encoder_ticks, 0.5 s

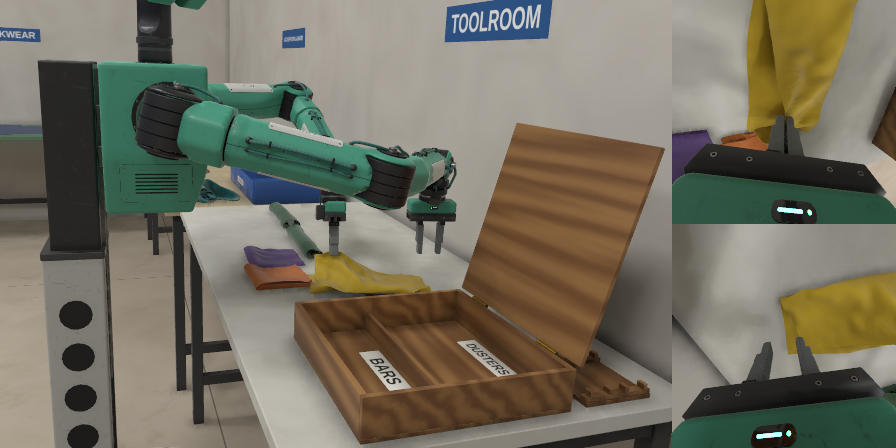R joints 77 18 -84 72 77 -88 -26, 687 -67 948, 0 0 -100, -99 17 0, 35. L joints 92 25 -113 112 86 -55 -104, 468 10 928, -4 -24 -97, -17 -95 25, 2. Torso joints 704. Base. Camera 34 -1453 1378, 28 93 -24, 96 -28 4
2920,2252,1093,2869,2924,1052,1749,35,3092,2336,763,3325,3025,1424,867,2,704,0,0,2048

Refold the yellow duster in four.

2920,2252,1093,2869,2924,1052,1749,35,3104,2252,741,3287,3014,1352,937,4,704,0,0,2048
